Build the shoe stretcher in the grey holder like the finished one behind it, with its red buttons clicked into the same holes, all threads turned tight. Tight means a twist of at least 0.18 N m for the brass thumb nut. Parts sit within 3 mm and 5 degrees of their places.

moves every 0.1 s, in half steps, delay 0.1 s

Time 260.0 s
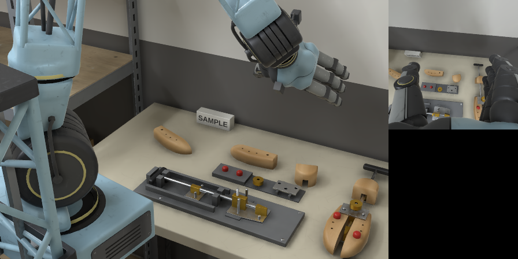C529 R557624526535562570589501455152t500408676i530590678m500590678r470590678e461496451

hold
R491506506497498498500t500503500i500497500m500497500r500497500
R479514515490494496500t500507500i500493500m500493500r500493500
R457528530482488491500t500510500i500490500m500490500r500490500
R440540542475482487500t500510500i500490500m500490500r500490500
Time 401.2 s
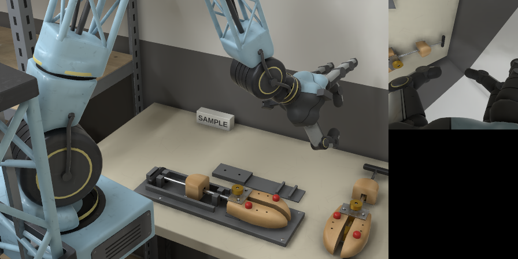C529 R580645522572557540518429568050t500463659i530624657m500535662r470625657e484504469

hold
hold
hold
hold
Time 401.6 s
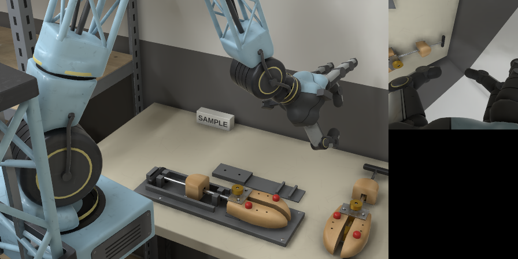C529 R580645522572557540518429568050t500463659i530624657m500535662r470625657e484504469

hold
hold
hold
hold
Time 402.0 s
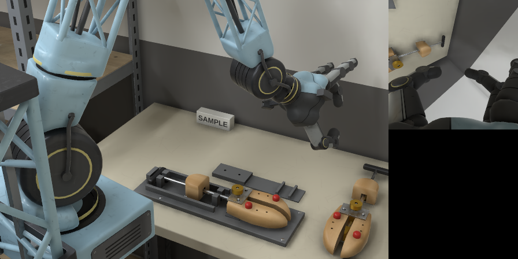C529 R580645522572557540518429568050t500463659i530624657m500535662r470625657e484504469

done
